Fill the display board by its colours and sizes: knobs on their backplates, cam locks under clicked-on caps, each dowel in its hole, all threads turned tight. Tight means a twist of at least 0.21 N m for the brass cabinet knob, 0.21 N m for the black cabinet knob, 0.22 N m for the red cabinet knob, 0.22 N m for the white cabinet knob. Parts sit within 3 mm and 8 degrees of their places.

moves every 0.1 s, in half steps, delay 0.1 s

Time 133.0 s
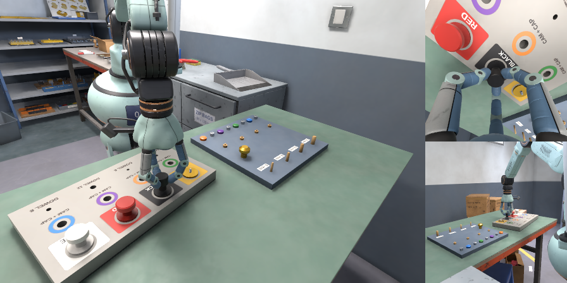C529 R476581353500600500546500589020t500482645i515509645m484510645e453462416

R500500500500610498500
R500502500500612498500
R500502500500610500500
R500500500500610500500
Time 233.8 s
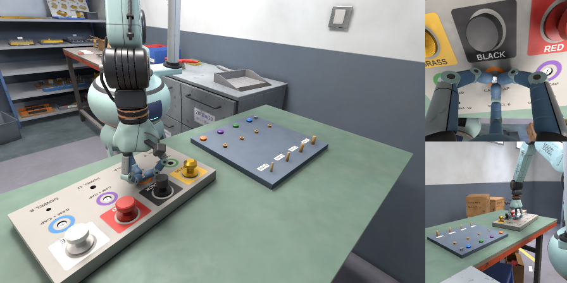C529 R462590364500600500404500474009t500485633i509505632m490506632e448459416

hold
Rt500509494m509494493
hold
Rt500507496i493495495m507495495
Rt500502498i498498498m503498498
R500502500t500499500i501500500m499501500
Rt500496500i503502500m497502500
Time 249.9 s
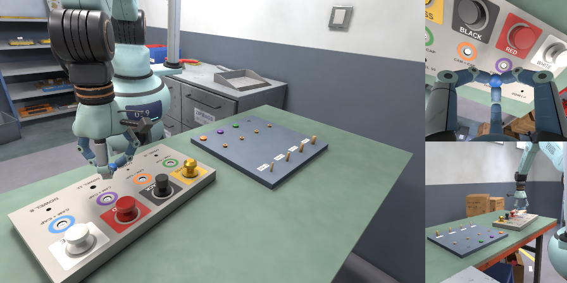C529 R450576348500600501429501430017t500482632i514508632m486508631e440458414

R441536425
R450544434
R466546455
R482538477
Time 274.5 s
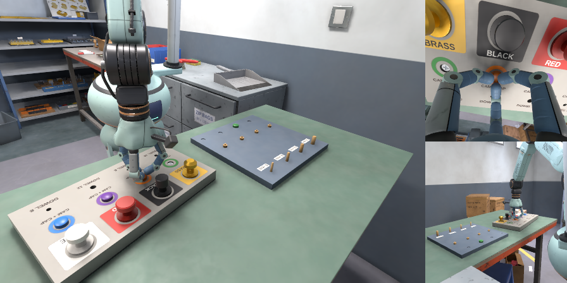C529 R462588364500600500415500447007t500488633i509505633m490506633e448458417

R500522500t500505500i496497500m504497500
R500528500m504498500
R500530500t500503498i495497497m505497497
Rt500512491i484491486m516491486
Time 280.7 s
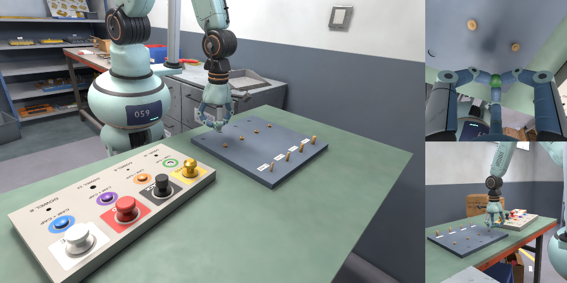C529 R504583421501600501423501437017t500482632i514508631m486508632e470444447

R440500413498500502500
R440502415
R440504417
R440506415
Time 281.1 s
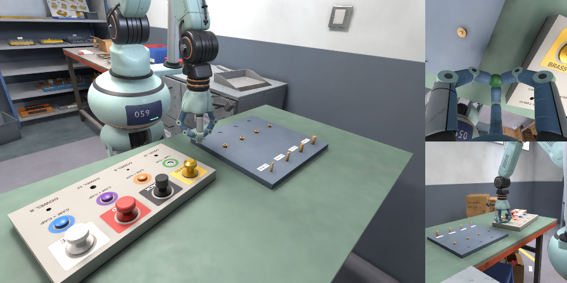C529 R490584402500600501423501437017t500482632i514508631m486508632e463446438

R443512419
R445516425
R459520441
R473520462
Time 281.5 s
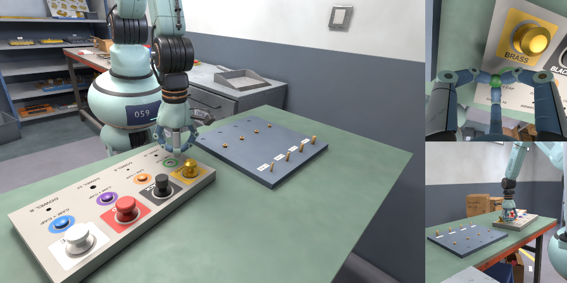C529 R478587385500600501422501437017t500482632i514508631m486508632e457450428

R488514483
hold
hold
hold
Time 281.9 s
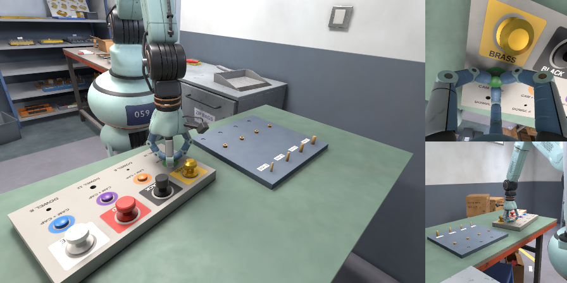C529 R476589382500600500422500437017t500482632i514508631m486508632e456453425

R498504500
R498506500
R498508500
R500510500
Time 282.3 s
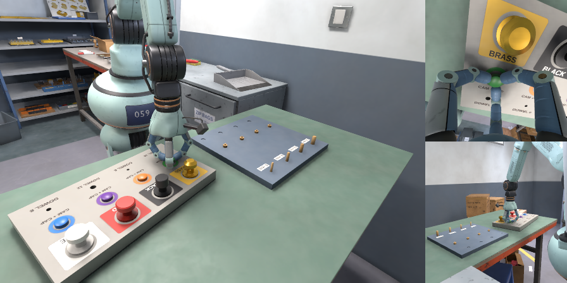C529 R476590382500600500422500437017t500482632i514508631m486508632e456453424

R500508500
R500504500
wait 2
R500502500t500504498i494497497m506496496
R500500500t500501500i499500500m501500500
Rt500498500i502501500m498501500
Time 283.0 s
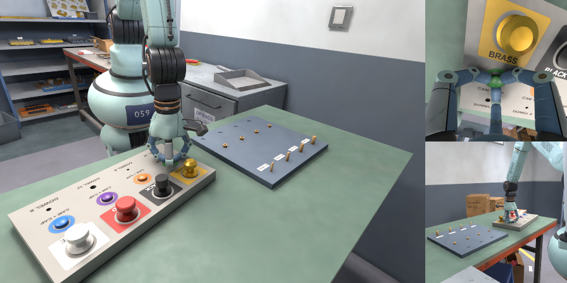C529 R476591382500600500422500437017t500482631i514508631m486508631e456454424

R500498500t500496500i504502500m497502500
R500490500t500496500m497502500
R502482500t500497500
R502486500i502501500m498501500
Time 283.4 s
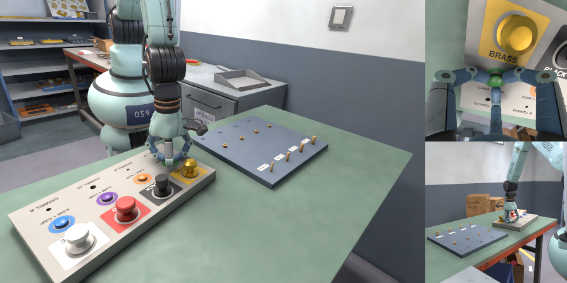C529 R476590382500600500422500437025t500479632i517510632m483510632e456454424

Rm498501500
R500500500t500499501i502501501
Rm499501501
Rt500505501i496498501m503498501
R500498500
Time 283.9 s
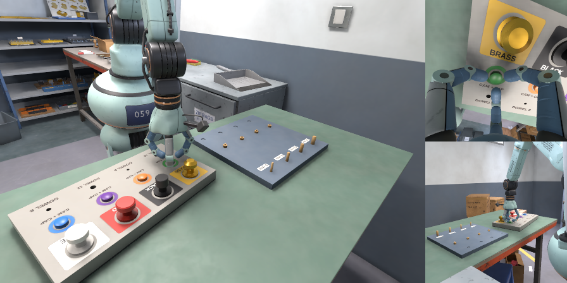C529 R476588382500600500422500437030t500477632i520511632m480511632e456452425

R500496500t500505500i495497500m504497500
Rt500504500i495497500m505497500
Rt500504500i495497500m505497500
Rt500504500i495497500m505498500
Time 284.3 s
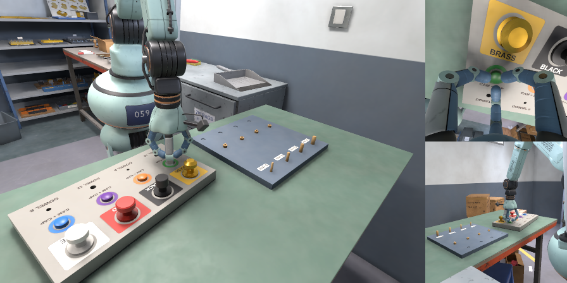C529 R476588382500600500422500437018t500483633i514508633m485509633e456452425

Rt500504500i495497500m505497500
R500506500t500504500i495497500m505497500
R500512500t500505500i495497500m505497500
R500516500t500505499i495497499m505497499
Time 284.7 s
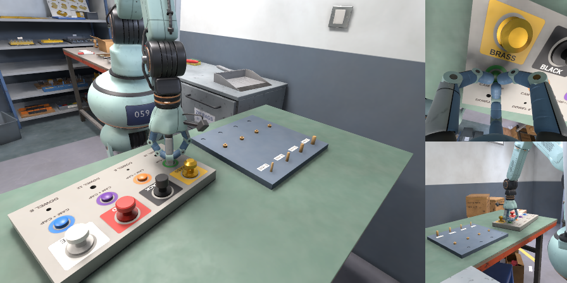C529 R476588382500600500422500437006t500488633i509505633m490505633e456452425

R500522500t500505500m505498500
R500528500t500504500
R500530502t500504500
R500532502t500499500i499500500m501500500
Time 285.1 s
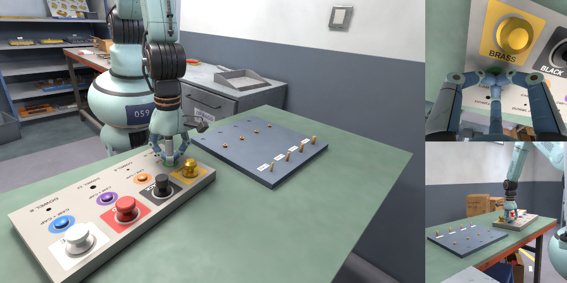C529 R476589382500600500422500437000t500492632i506504632m492504632e456453425

R498530500t500508494i488493490m512493490
R498516500t500516487i478487478m522488479
R498502502t500522483i473484470m526485471
R498498502
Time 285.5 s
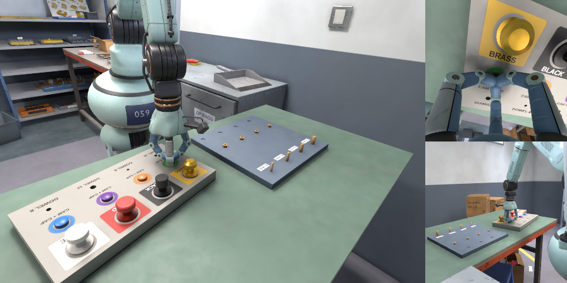C529 R476589382500600500423500437000t500493630i505503630m494502630e456453424

hold
Rt500520482i474485469m526486470
R500500500
R500496500i474485469m526486470
R500482500t500513488i481489479m519490480
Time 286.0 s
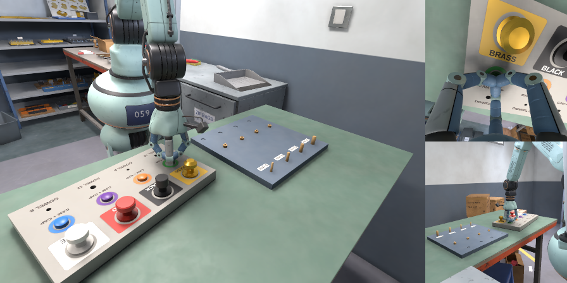C529 R476589382500600500422500437000t500494631i505503631m494502631e456453425

R504464500t500499497i497498494m504499494
R528450500t500488502i510506501m491506501
R556448501t500488502i511507502m490507502
R580464501
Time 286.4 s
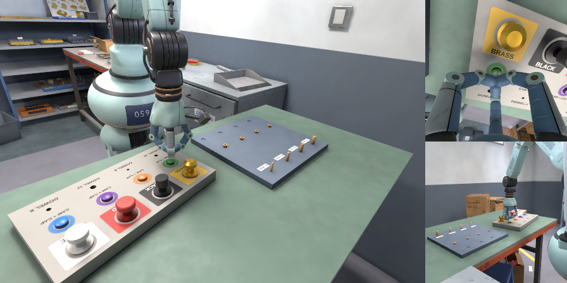C529 R478582382500600500422500437001t500490630i507504630m493503629e455449429

R596482498
R604494497
R606498499
R606502499
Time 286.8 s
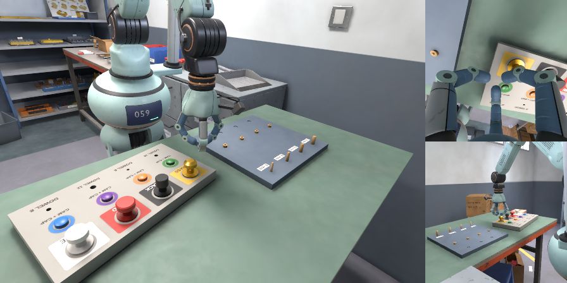C529 R498576381499600500423500437021t500481632i516509633m484509632e463451431

R604504499
R602508499
R602512499
R600520499
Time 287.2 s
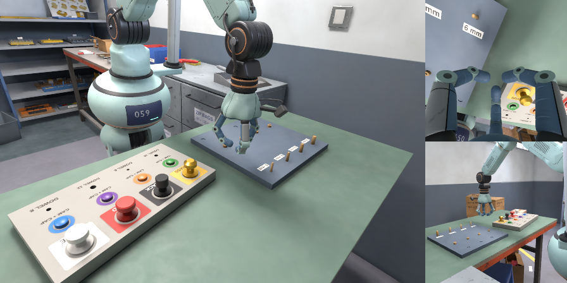C529 R521577381499600500423500437021t500481632i516510633m484509632e474460430

R590526498
R564530498
R538530499
R516518501
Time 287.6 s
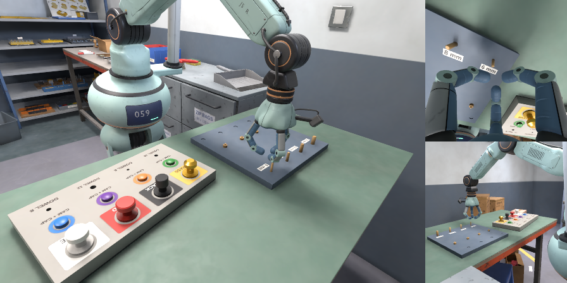C529 R540583381499600500423500437021t500481632i516510633m484509632e485473429

R504506500
hold
hold
R502514500t500505500i496497500m504498500
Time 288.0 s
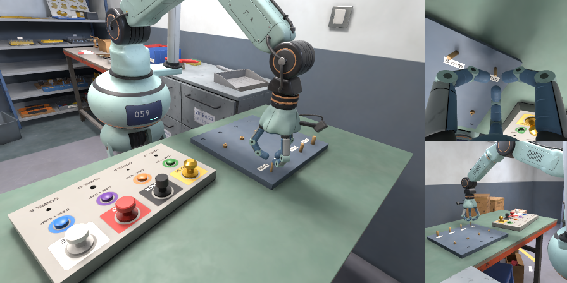C529 R542585381500600500423500437021t500481632i516510633m484509632e486476429

R504526500
R504528500t500505500i496497500m504498500
R502522500t500504500i495497500m504498500
R500512500t500504500i495498500m504498500
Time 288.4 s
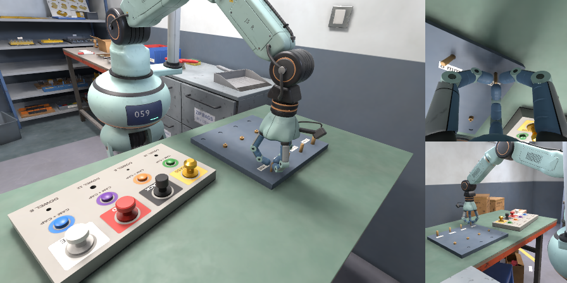C529 R543589381500600500423500437013t500486632i512507633m487507632e487479428

Rt500504500i495498500m504498500
Rt500504500i495497499m504498500
Rt500504500i495497499m502499500
Rt500507494i489493490m511494491
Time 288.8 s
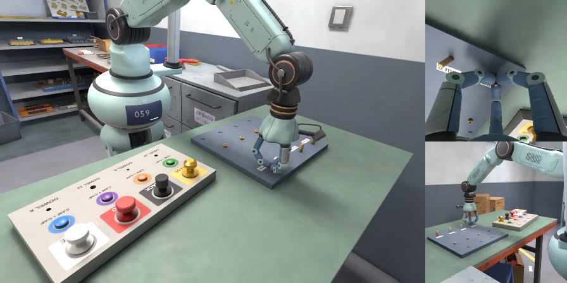C529 R543591381500600500423500437003t500491633i507504633m491505633e488480428

R500500502t500515486i479488478m521488478
R500494500t500517485i478487475m523486475
R500488500t500515488i480489480m520488480
R500482500i480489479
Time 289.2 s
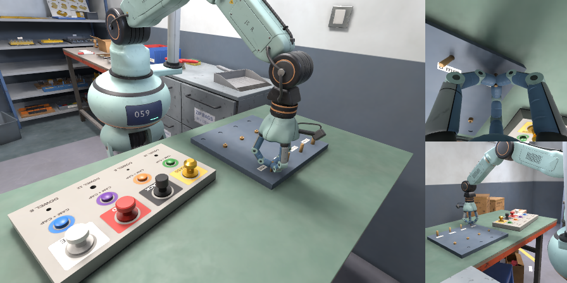C529 R543590381500600500423500437000t500492632i506504632m492505632e487479428

R500478500t500515487i479488478m521487478
R500468500
R492458501t500516486i478488477m522486477
R462452497i478488476
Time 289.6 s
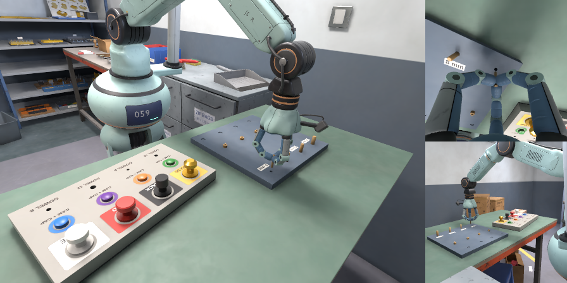C529 R543584381500600500423500437000t500492631i506504632m492505632e486476429

R429452492t500517485i477488475m522486475
R407460490i477487475m523486475
R399472491t500518484i476487473m524485473
R397482493t500520482i474486469m526484469
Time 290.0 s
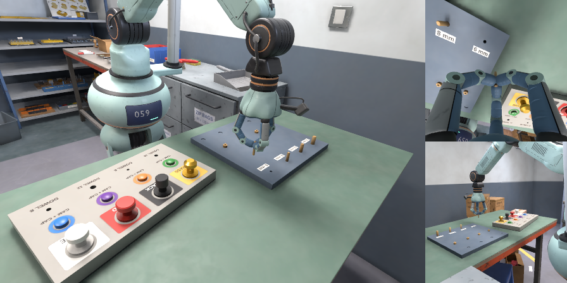C529 R527574380500600500423500437000t500492631i506504632m492505632e478463430

R395486491
R395492491
R395496489
R395498489
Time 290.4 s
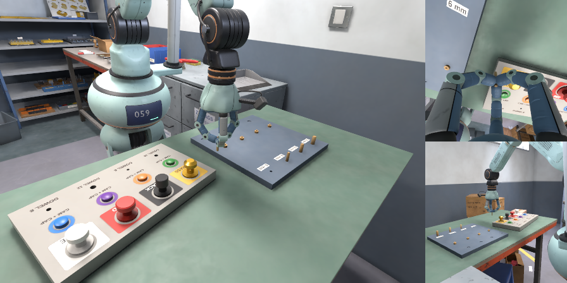C529 R503572378501600500423500437000t500492631i506504632m492505632e465453431

R395502491
R393506491
R395510491
R399514489
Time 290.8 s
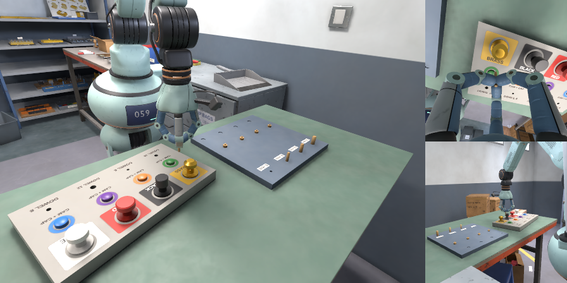C529 R480573375501600500422501437000t500492631i506504632m492505632e455447430

R397520489
R401528491
R411534492
R435538496
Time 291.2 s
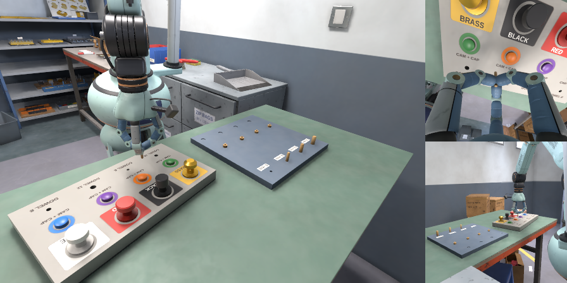C529 R458578373501600500422501437000t500492631i506504632m492505632e445447427

R466534497
R486520499
R496506498
R500500500
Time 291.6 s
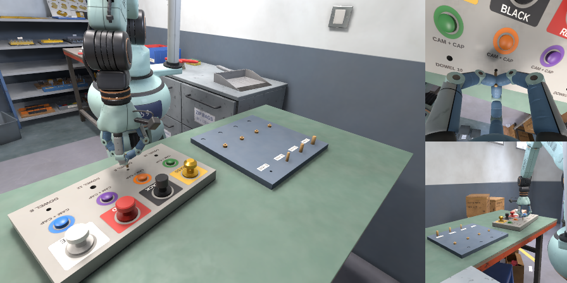C529 R451583373500600500422500437000t500492631i506504632m492505632e442450423

hold
hold
R502504498
R502506498
R502506498i473486469m525483469
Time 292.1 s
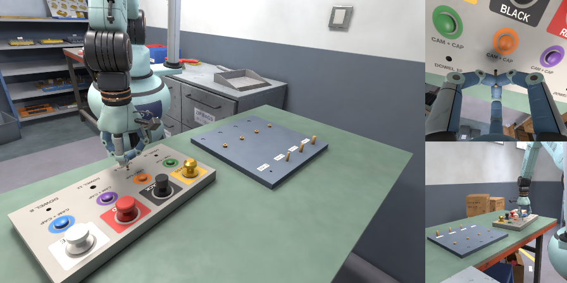C529 R451584372500600500422500437000t500492631i506504632m492505632e442450422

R500506500
R500508500
R500510500
R500516500
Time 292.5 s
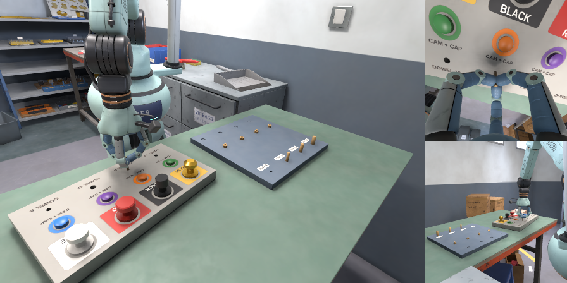C529 R451585372500600500422500437000t500492631i506504632m492505632e442451421

R500524500
R500528500
R500530500
R500530500
